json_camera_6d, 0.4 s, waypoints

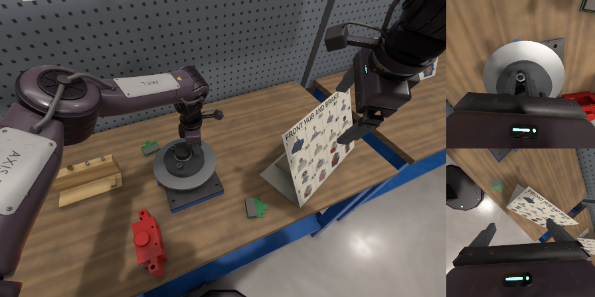R 234 -72 403, 0 38 92, 19 -91 38, 110. L -97 0 753, 1 64 77, 12 76 -63, 18. Base. Head 0 50. Camera 719, 0 -64 -77
{"right": {"position": [0.234, -0.072, 0.403], "rotation": [-0.981, -0.177, 0.074, 0.192, -0.906, 0.377], "gripper": 0.110}, "left": {"position": [-0.097, 0.000, 0.753], "rotation": [0.992, -0.099, 0.075, 0.124, 0.764, -0.633], "gripper": 0.018}, "base": [0.000, 0.000, 0.000], "head": [-0.001, 0.879]}

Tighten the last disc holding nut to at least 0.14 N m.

{"right": {"position": [0.234, -0.072, 0.403], "rotation": [-0.981, -0.177, 0.075, 0.192, -0.906, 0.377], "gripper": 0.110}, "left": {"position": [-0.098, 0.000, 0.754], "rotation": [0.982, 0.145, -0.125, -0.191, 0.758, -0.624], "gripper": 0.000}, "base": [0.000, 0.000, 0.000], "head": [0.000, 0.879]}
